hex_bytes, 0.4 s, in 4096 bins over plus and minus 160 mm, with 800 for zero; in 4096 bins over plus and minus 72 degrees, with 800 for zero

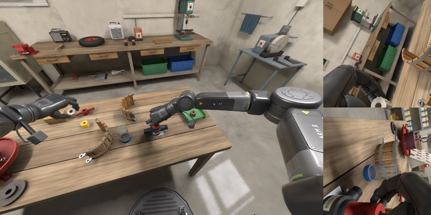R -31 468 357, -28 84 46, -85 0 -52, 34, tips 15 22 124, 24 70 125, 6 70 125, -10 43 56, -22 42 51. L -390 349 315, -18 88 45, -45 33 -83, 23, tips 15 -26 124, 24 -64 126, 7 -65 126, -10 -43 56, -22 -42 51. Base. Head -4 42. Camera 585, 0 71 70, 100 -1 0

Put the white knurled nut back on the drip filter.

8018047F38008008009747F679980E80384880380085580A8008008008008008008C57988017DB81E779EBD800800800800800800800800800800800800800800800800800800800800
